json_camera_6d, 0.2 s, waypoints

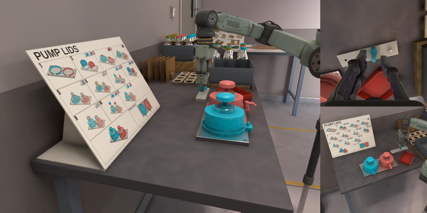R 191 -122 1001, 2 94 35, 53 -31 79, 30. Base. Camera 315, -2 -94 -35
{"arm": {"position": [0.191, -0.122, 1.001], "rotation": [-0.846, -0.169, 0.505, 0.532, -0.308, 0.789], "gripper": 0.030}, "base": [0.000, 0.000, 0.000]}

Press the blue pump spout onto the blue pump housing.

{"arm": {"position": [0.191, -0.110, 1.004], "rotation": [-0.846, -0.171, 0.504, 0.532, -0.308, 0.789], "gripper": 0.030}, "base": [0.000, 0.000, 0.000]}
